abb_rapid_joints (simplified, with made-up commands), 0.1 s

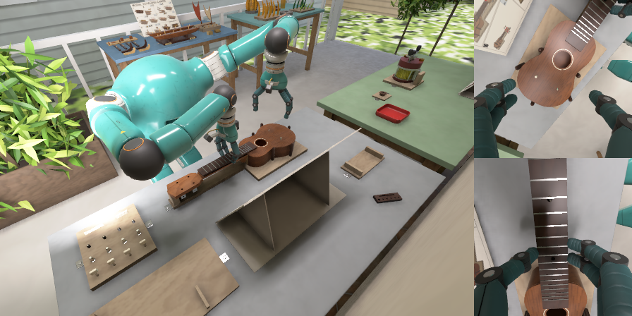R joints 119 42 -71 117 98 -91 -67, 375 8 84, 0 1 -100, -98 19 1, 37, tips 0 -28 145, 12 26 147, -12 27 147. L joints 138 82 -82 119 -62 94 -93, 418 198 199, 0 0 -100, -94 -33 0, 101, tips 0 59 145, 12 -58 147, -12 -58 147. Torso joints 368. Base. Camera 818 -424 646, -50 53 -68, 75 66 -3
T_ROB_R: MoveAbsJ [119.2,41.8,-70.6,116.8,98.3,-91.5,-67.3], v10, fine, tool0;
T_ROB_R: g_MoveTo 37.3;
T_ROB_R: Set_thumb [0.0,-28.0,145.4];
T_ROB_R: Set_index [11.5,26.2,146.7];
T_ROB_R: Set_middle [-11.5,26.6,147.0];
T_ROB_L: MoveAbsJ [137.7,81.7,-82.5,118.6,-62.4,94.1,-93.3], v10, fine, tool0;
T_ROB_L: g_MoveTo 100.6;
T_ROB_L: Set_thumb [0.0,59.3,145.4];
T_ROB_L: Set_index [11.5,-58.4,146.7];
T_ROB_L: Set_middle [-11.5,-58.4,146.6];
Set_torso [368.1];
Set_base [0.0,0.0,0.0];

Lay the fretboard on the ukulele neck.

T_ROB_R: MoveAbsJ [118.9,41.9,-70.7,116.9,98.0,-91.4,-67.4], v20, fine, tool0;
T_ROB_R: g_MoveTo 22.3;
T_ROB_R: Set_thumb [0.0,-16.9,142.7];
T_ROB_R: Set_index [11.5,17.6,144.5];
T_ROB_R: Set_middle [-11.5,17.5,144.6];
T_ROB_L: g_MoveTo 101.1;
T_ROB_L: Set_index [11.5,-59.2,146.7];
T_ROB_L: Set_middle [-11.5,-59.2,146.5];
Set_base [0.0,0.1,0.0];
